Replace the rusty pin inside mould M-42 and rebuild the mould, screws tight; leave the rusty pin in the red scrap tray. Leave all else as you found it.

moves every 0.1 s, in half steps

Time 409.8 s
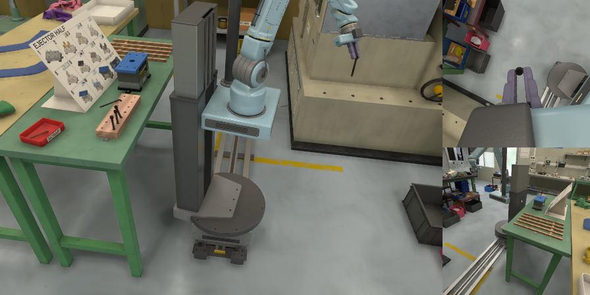C540 R641635558529574439409500458011e563550568

hold
hold
hold
E510495
E535485
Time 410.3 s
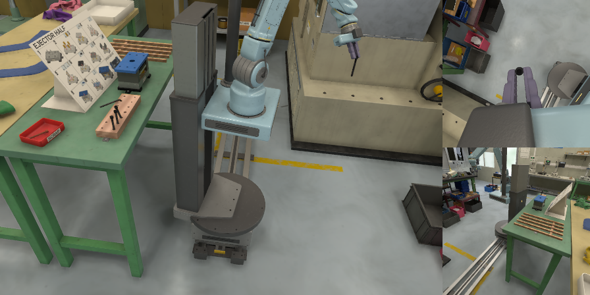C540 R641635558529574439409501458011e562551568

E567472
E591462
E598459
E583466
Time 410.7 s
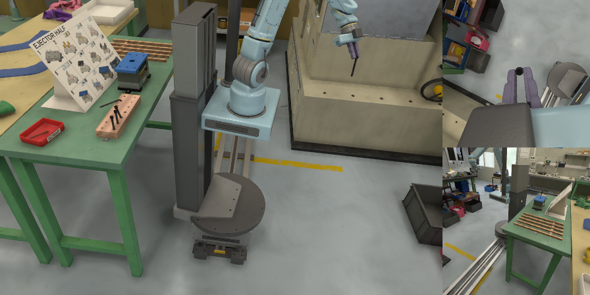C540 R641635558529574439409501458011e562551568

E553479
hold
hold
hold
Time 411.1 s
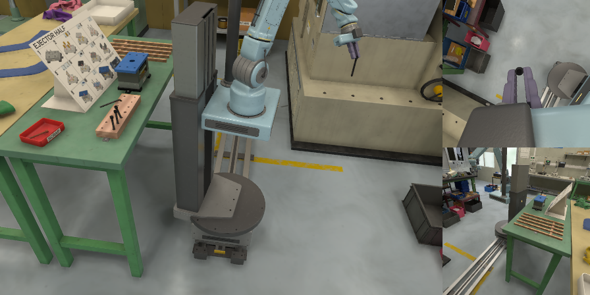C540 R641635558529574439409500458011e562550568

hold
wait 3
B500500498
B500500494
B500500490
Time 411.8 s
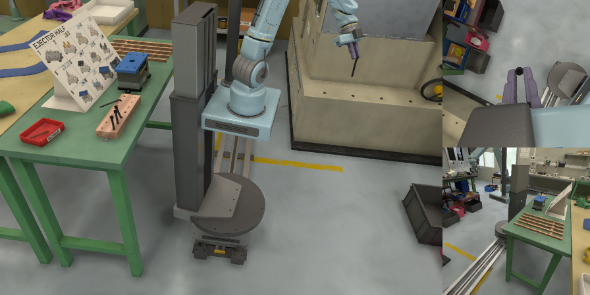C540 R641635556528574438409500459011e562550567

B500500486
B500500482
B500500478
B500500475
